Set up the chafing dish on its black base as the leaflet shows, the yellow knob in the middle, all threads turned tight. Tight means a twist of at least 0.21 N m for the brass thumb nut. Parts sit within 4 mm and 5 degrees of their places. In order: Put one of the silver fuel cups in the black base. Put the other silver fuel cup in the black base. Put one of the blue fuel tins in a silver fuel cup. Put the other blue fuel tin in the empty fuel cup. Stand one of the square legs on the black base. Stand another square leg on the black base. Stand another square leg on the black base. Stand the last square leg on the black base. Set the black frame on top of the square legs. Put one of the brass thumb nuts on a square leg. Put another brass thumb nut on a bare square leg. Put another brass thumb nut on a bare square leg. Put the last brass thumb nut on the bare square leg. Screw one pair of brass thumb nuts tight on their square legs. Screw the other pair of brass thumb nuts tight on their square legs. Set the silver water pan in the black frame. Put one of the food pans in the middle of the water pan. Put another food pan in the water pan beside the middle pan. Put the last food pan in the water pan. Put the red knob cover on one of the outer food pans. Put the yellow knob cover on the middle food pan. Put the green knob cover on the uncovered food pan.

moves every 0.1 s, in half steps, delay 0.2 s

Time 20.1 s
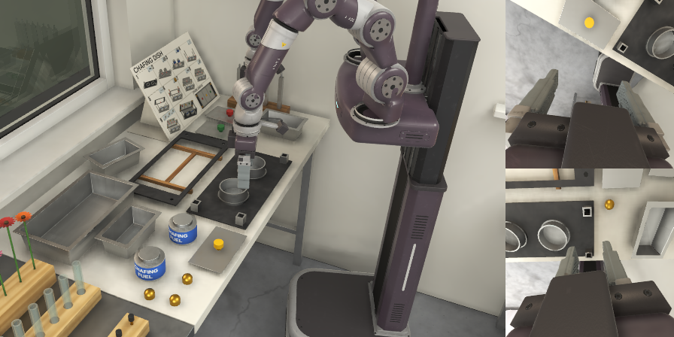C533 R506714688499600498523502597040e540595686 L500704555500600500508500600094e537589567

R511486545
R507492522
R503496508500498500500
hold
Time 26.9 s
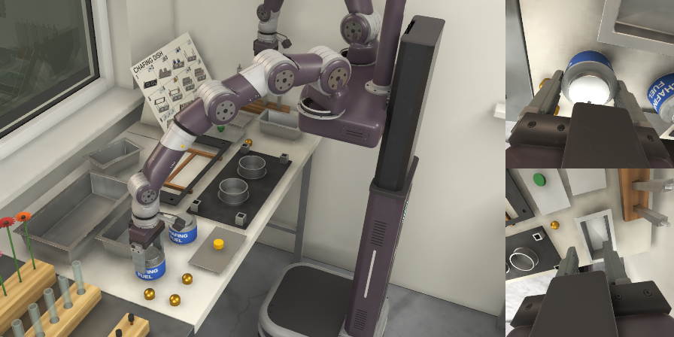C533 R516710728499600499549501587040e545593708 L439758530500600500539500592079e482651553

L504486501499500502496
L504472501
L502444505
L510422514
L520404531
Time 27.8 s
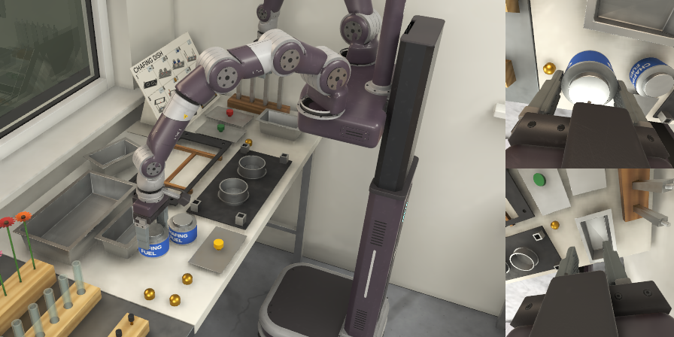C533 R516710728500600499549501587040e545593708 L442739536499600499539501592079e483628557

L570476614
L571492617
L571502617
L571510617
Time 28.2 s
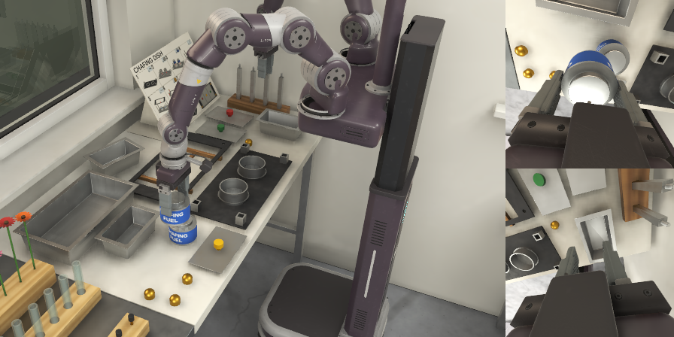C533 R516710728500600499549501587040e545593708 L457729560499600499539501592079e488608572

L571516617503500499500
L570520614
L570524614
Re499500502 L569528612e514524591
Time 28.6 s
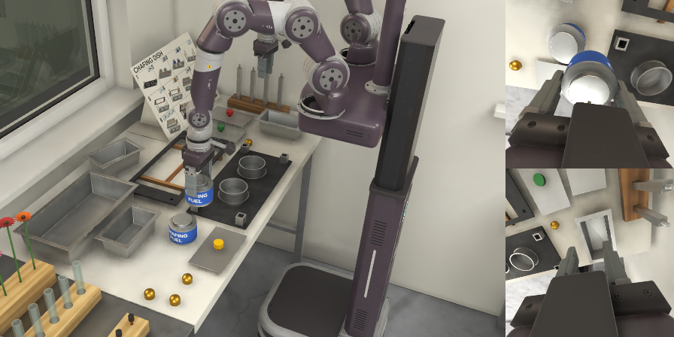C533 R516710728500600499549501587040e545593708 L472732583499600499539501592079e489607587

L566532608
L556528594
L545522577
L531516553503500499500
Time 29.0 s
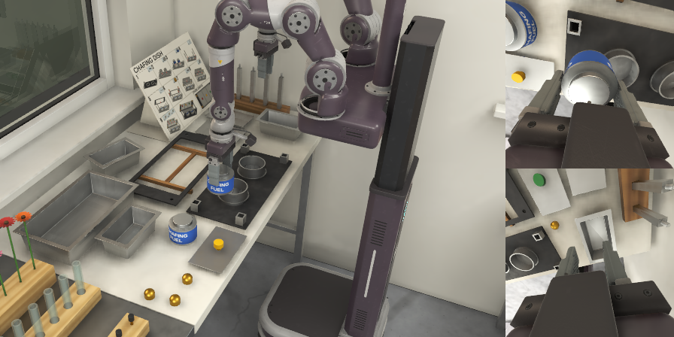C533 R516710728499600499549501587040e545593708 L486739605500600499539501592079e492612606

L520508531
L510502514
Le533506491
Le532506489
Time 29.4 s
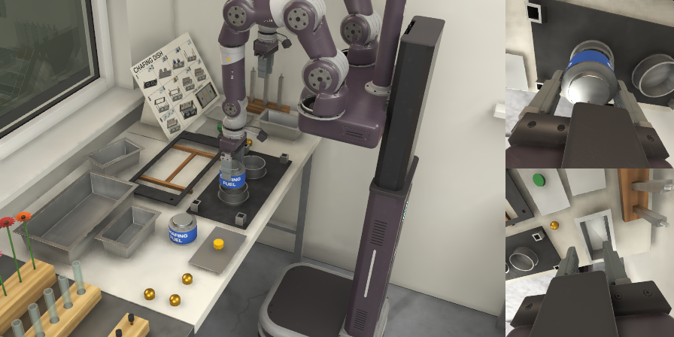C533 R516710728499600499549501587040e545593708 L491742615500600500539500592079e496615613

Le528504489
Le521504491
hold
hold
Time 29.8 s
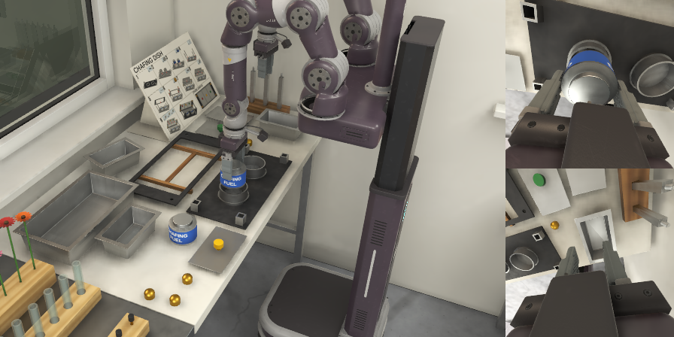C533 R516710728499600499549501587040e545593708 L492742615500600500539500592079e498615612

L503506497
L503514497
L503528497e478530507
L503538499e473540509
L503540499
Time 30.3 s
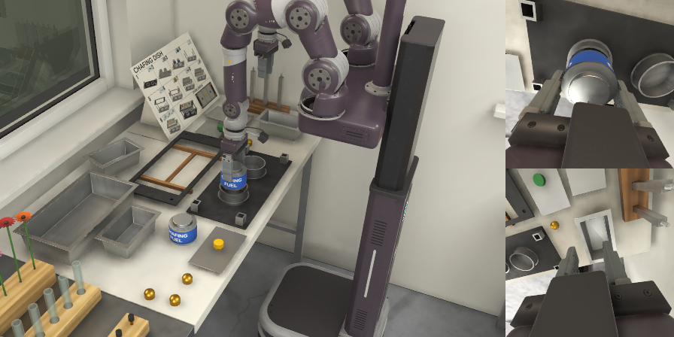C533 R516710728499600499549501587040e545593708 L492744615500600500539500592079e496618613

L501534498
L503522499
L503514499
L503506499
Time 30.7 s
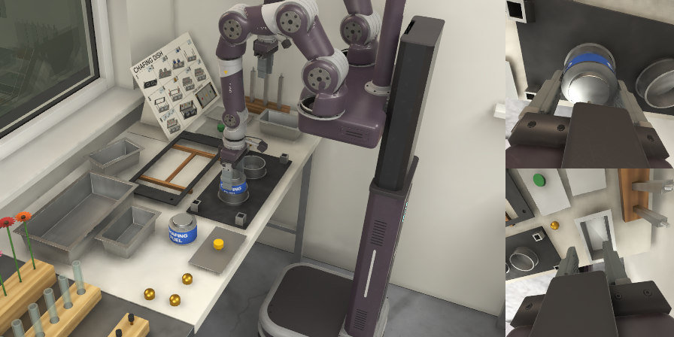C533 R516710728499600499549501587040e545593708 L492752614500600500539500592079e493625614

L500502500500500500515
hold
hold
hold
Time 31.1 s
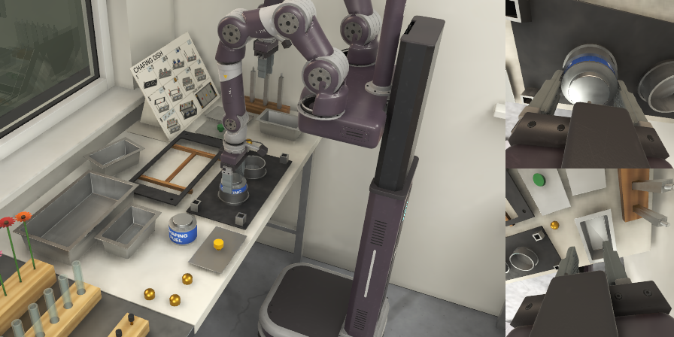C533 R516710728499600499549501587040e545593708 L492754615500600500539500592094e492627614

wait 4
L501500496
hold
hold
hold
R499498508 L502486501
